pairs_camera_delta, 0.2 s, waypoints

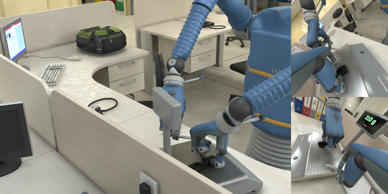R 131 172 1588, 1 92 38, -21 37 -90, 0, tips 30 60 176, 33 86 179, 11 72 102, -19 69 90. L 244 256 1457, -7 94 32, 56 30 -77, 19, tips 29 -44 176, 31 -105 177, 11 -72 102, -19 -68 90. Camera 1682, -4 -91 -40

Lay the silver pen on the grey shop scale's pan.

R: position x=+0 y=+0 z=+0 rotation rx=+0.1 ry=+0.6 rz=+0.1 grip=+1 thumb thumb_x=+2 thumb_y=+12 thumb_z=-5 index index_x=+2 index_y=-13 index_z=-8 middle middle_x=+0 middle_y=+0 middle_z=+0 ring ring_x=+0 ring_y=+0 ring_z=+0 | L: position x=+0 y=+2 z=+1 rotation rx=-0.2 ry=+0.1 rz=-0.4 grip=-2 thumb thumb_x=+0 thumb_y=+1 thumb_z=+0 index index_x=+0 index_y=-1 index_z=+0 middle middle_x=+0 middle_y=+0 middle_z=+0 ring ring_x=+0 ring_y=+0 ring_z=+0
